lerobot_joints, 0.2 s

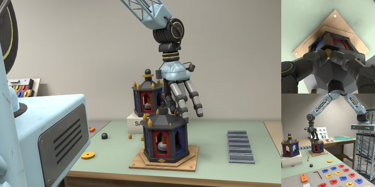R joints -4 53 -34 91 35 46 101, 749 -245 163, -1 -3 -100, -82 -57 2, 3, tips 0 -14 174, 30 95 176, 0 13 177, -30 95 176. Torso joints 676. Camera -205 -253 423, 97 13 -20, 12 -99 -8
{"j1.pos": -3.7, "j2.pos": 53.3, "j3.pos": -34.0, "j4.pos": 91.4, "j5.pos": 35.4, "j6.pos": 46.4, "j7.pos": 100.9, "grip.pos": 2, "thumb_x.pos": 0.0, "thumb_y.pos": -13.6, "thumb_z.pos": 174.0, "index_x.pos": 30.3, "index_y.pos": 95.4, "index_z.pos": 176.3, "middle_x.pos": 0.0, "middle_y.pos": 12.7, "middle_z.pos": 176.6, "ring_x.pos": -30.3, "ring_y.pos": 94.7, "ring_z.pos": 175.9, "t1.pos": 676.1}

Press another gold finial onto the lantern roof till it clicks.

{"j1.pos": -3.5, "j2.pos": 53.9, "j3.pos": -33.8, "j4.pos": 91.2, "j5.pos": 35.4, "j6.pos": 46.4, "j7.pos": 100.9, "grip.pos": 0, "thumb_x.pos": 0.0, "thumb_y.pos": 7.2, "thumb_z.pos": 164.3, "index_x.pos": 30.3, "index_y.pos": 95.3, "index_z.pos": 176.2, "middle_x.pos": 0.0, "middle_y.pos": -21.1, "middle_z.pos": 158.7, "ring_x.pos": -30.3, "ring_y.pos": 95.5, "ring_z.pos": 175.9, "t1.pos": 674.6}
